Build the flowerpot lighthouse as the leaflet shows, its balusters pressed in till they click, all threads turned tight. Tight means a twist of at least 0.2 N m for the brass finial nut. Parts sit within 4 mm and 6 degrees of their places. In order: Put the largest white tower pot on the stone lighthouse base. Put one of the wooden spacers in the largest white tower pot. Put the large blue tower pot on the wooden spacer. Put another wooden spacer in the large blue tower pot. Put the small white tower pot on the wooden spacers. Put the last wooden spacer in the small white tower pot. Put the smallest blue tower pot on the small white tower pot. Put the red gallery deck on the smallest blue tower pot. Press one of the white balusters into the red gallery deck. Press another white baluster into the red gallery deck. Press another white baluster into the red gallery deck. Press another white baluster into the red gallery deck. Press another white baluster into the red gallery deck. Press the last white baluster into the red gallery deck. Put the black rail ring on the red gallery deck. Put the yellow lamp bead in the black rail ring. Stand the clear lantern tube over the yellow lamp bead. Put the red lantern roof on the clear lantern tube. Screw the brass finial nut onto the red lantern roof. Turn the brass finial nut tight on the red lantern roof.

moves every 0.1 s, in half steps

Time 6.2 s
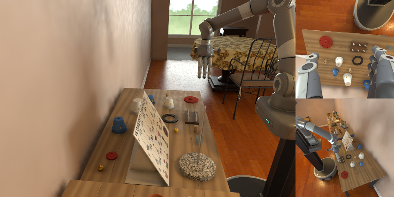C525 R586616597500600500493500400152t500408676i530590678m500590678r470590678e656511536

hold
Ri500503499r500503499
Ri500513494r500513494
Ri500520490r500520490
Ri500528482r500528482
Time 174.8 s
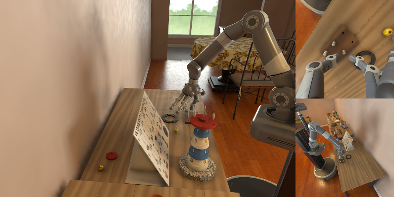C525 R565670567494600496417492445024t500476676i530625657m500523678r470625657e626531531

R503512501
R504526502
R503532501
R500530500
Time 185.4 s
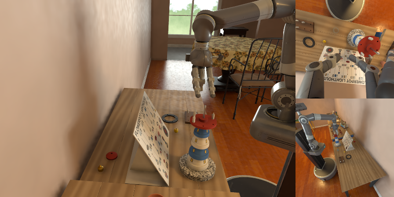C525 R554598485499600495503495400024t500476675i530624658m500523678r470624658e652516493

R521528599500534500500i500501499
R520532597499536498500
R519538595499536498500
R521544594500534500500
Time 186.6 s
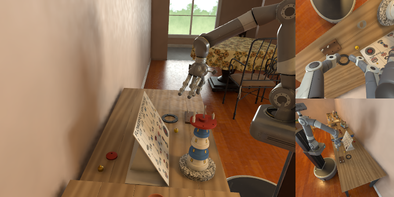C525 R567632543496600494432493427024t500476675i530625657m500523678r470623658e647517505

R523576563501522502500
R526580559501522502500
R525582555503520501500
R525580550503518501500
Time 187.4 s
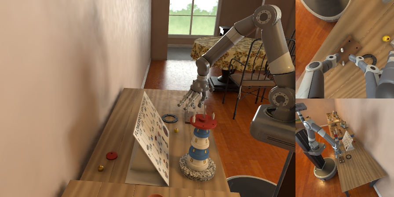C525 R577664565494600496414492449024t500476675i530625657m500523678r470623658e634525524

R505536509
R501524502
R499512498
hold
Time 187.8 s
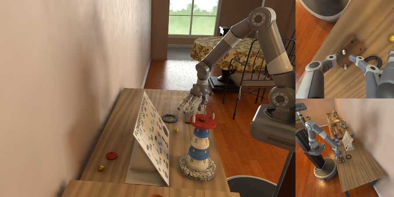C525 R577670566494600496414492450024t500476675i530625657m500523678r470623658e632527527

R500500500
hold
hold
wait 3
R501512502
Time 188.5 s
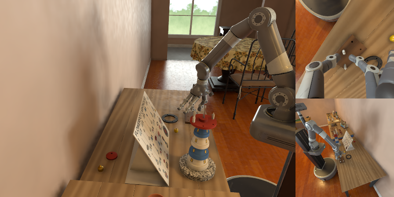C525 R577671566493600496414492450024t500476675i530625657m500523678r470623658e632527527

R504524502
R504530502
R501528502
R500522500
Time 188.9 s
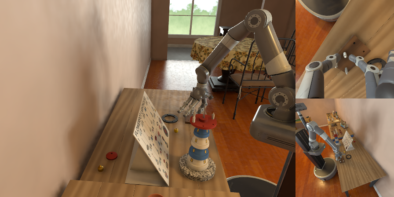C525 R578676566494600496414492450024t500476675i530625657m500523678r470623658e629530531

R500516500
hold
hold
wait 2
Rt500503500m500496500
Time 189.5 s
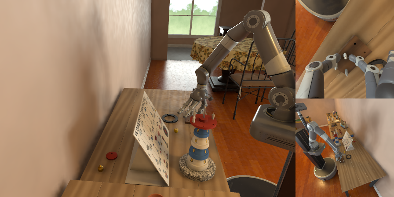C525 R578678566494600496414492450024t500476675i530625657m500523678r470623658e628531532

R500500500t500504500m500495500
Rm500495500
Rt500504500m500495500
Rt500504500m500495500
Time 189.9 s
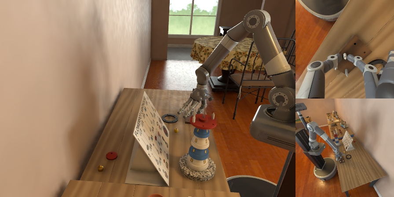C525 R578678566494600496414492450014t500480675i530625657m500517678r470623658e628531532

Rm500495500
Rt500504501m500495500
Rt500504501m500495500
Rt500501499i500499501m500496498r500501499
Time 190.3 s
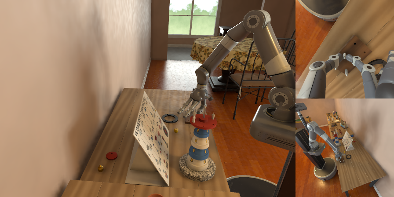C525 R578678566493600496414492450008t500483676i530625657m500514679r470623658e628531532

Rt500506497i500495505m500488495r500498501
Rt500510495i500493506m500481491r500494505
Rt500512495i500493506m500481491r500492507
Rt500513495i500492506m500480491r500493505
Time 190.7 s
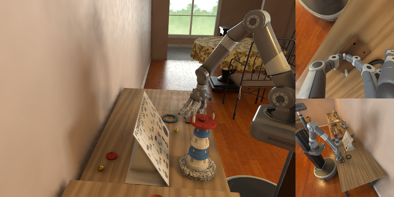C525 R578678566493600496414492450005t500483675i530618663m500512678r470615666e628531532

Ri500492506r500494504
Ri500492506r500495503
Ri500492505r500493504
Ri500492505r500493505
